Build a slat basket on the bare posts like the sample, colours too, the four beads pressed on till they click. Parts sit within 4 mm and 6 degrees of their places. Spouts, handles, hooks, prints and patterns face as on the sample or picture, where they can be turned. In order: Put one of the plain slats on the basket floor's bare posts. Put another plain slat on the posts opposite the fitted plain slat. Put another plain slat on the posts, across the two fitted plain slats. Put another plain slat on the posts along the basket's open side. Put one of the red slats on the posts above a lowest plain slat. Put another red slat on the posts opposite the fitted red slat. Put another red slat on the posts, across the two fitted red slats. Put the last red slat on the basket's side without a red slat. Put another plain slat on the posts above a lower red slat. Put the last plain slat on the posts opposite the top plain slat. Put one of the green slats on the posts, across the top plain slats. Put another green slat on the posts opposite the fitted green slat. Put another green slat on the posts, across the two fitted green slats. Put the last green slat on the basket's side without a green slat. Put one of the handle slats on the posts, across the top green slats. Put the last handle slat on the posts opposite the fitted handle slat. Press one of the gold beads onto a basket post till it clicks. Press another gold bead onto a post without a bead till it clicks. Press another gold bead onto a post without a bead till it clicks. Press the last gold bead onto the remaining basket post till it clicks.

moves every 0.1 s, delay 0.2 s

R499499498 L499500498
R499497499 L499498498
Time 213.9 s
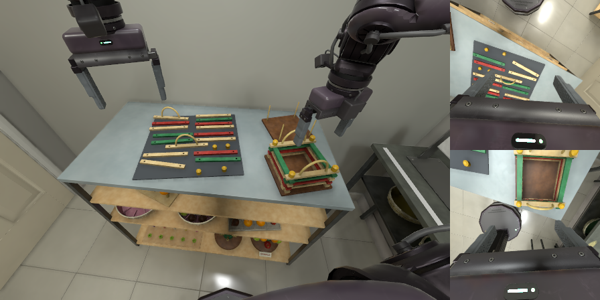C546 R558574333500600500596500529110e599495268 L452549334500600500404500471110e440488256 E483546

R500492499e499493502 L499493498e502495502
R500486498e499486502 L499486498e500487502
R499481498e499480502 L499481498e501482503
R499476498e498478502 L499476498e505481502
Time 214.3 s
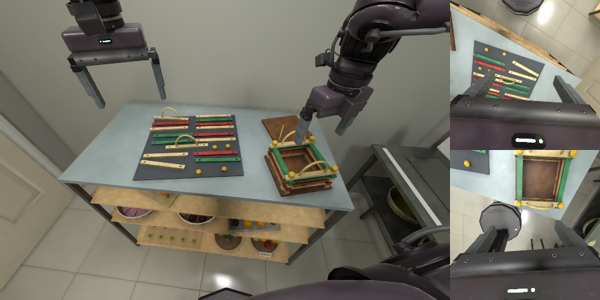C546 R558573333500600500596500529110e599495268 L452548334500600500404500471110e440488256 E483546

R499473499e497477501 L500474499e508480502
R499476499e497478502 L500477499e505481502
R500479498e498480502 L499479498e501481502
R499480498e499480503 L499480498e500481502
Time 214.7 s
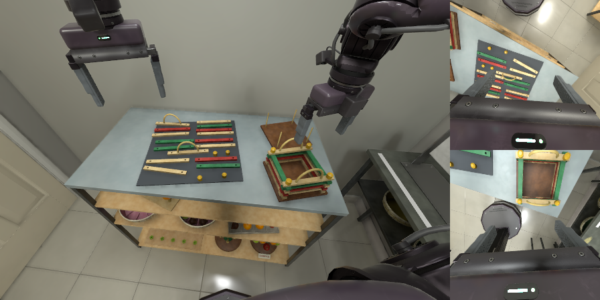C546 R558572333500600500596500529110e598495268 L452547334500600500404500471110e442487256 E483546

R499480498e499480503 L499480498e501481503
R499480498e499479503 L499480498e501481503
R500478499e498479502 L499479498e502481503
R500479499e498479502 L499479498e502481502
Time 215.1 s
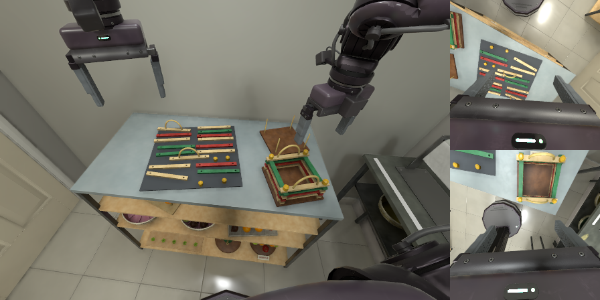C546 R558572333500600500596500529110e598495268 L452547334500600500404500471110e442487256 E483546

R499480498e499480503 L500480498e501481502
R499478498e498479503 L500479498e502481503
R499478498e498479502 L499479498e502481503
R499481498e499480503 L499482498e499482503
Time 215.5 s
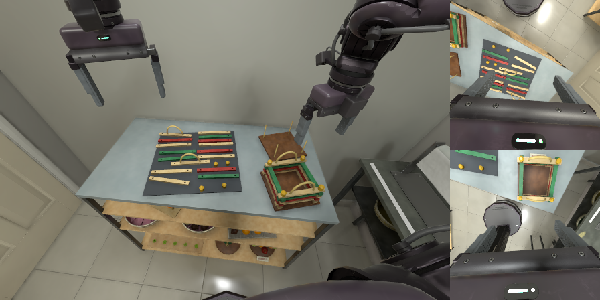C546 R558572333500600500596500529110e598495268 L452547334500600500404500471110e442487256 E483546

R499486499e501483505 L499487498e494483504
R499493499e500490504 L499493499e496491504
Le501499503
L499500498
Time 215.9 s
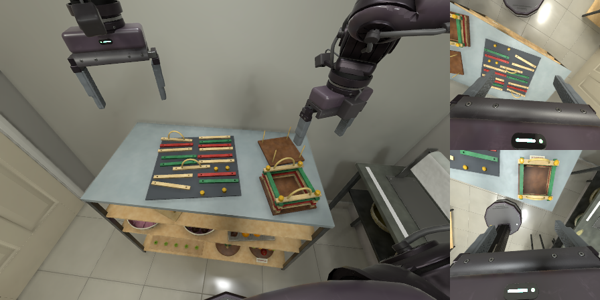C546 R558574333500600500596500529110e599496269 L452549334500600500404500470110e440488256 E483546

hold
hold
hold
B501500498
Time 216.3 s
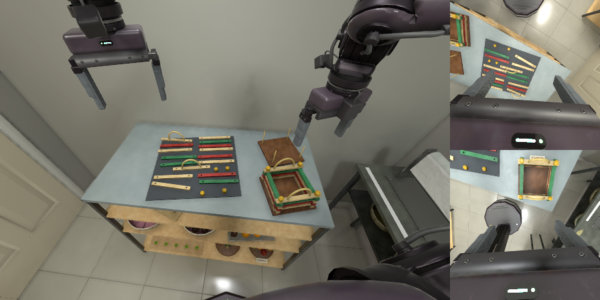C546 R558574333500600500596500529110e599495268 L452549334500600500404500471110e440488256 E483546

B502499492
B504497484
B507495476
B509494468
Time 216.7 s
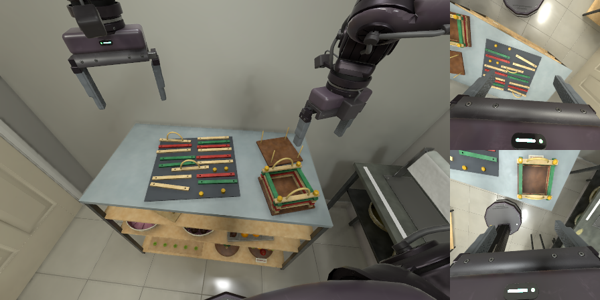C546 R558574333500600500596500529110e599495269 L452549334500600500404500471110e441488257 E483546

B510493460
B512492453
B514491448
B516489442
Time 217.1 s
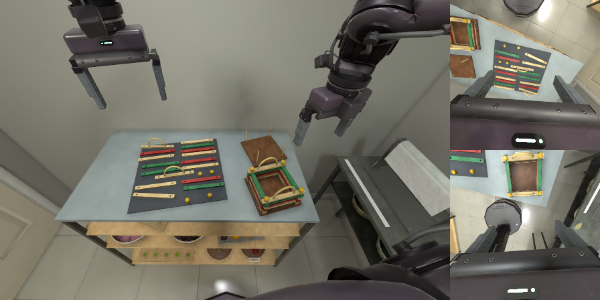C546 R558574333500600500596500529110e599495268 L452549334500600500404500471110e440488256 E483546

B517488436
B518487431
B518487428
B519486425
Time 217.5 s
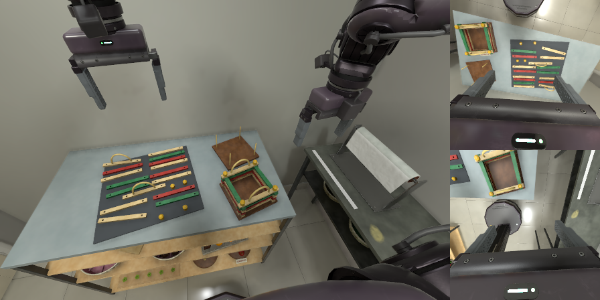C546 R558574333500600500596500529110e599495268 L452549334500600500404500471110e440488256 E483546

B520485423
B521485420
B521485419
B521485420
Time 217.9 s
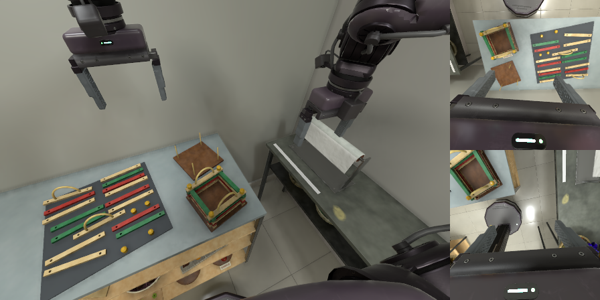C546 R558574333500600500596500529110e599495268 L452549334500600500404500471110e440488256 E483546

B521485421
B520485422
B519486424
B519487427
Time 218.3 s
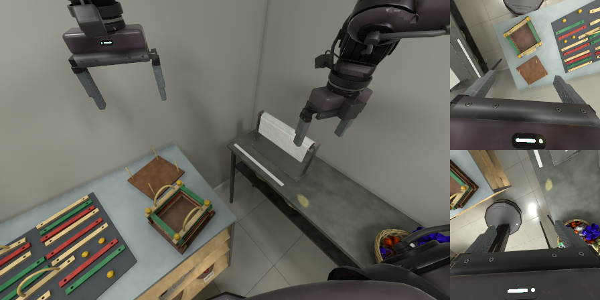C546 R558574333500600500596500529110e599495268 L452549334500600500404500471110e440488255 E483546

B518487431
B517488436
B515489441
B514491447
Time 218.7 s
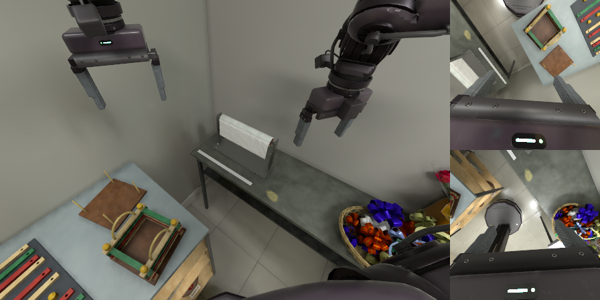C546 R558574333500600500596500529110e599495268 L452549334500600500404500471110e440488256 E483546

B512492453
B511493460
B509494467
B507495475
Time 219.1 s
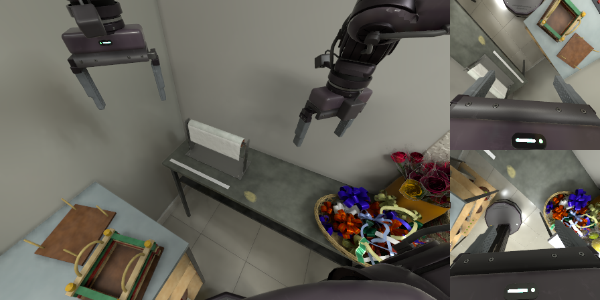C546 R558574333500600500596500529110e599495268 L452549334500600500404500471110e439488255 E483546

B504497483
B502499491
hold
hold
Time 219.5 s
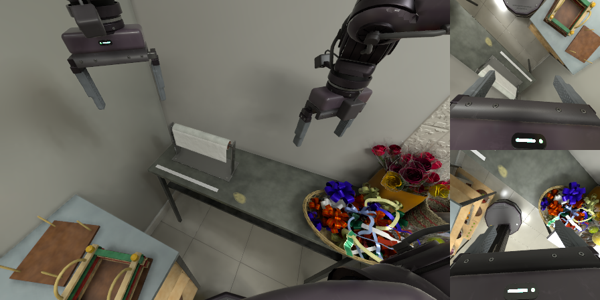C546 R558574333500600500596500529110e598495268 L452549334500600500404499471110e439488255 E483546

R499499498
hold
hold
hold
